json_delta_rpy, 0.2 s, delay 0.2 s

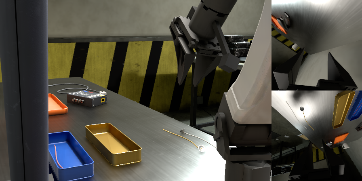R 271 -324 139, 55 14 -82, -1 99 16, 33. L 295 303 108, 73 -9 -68, -27 87 -41, 75. Camera -286 11 247, 91 -36 -20, -37 -93 1

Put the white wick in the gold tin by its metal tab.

{"right": {"position": {"x": 20.5, "y": -10.6, "z": -25.4}, "rotation": {"roll": -3.2, "pitch": 4.6, "yaw": 3.0}, "grip": 0.38}}
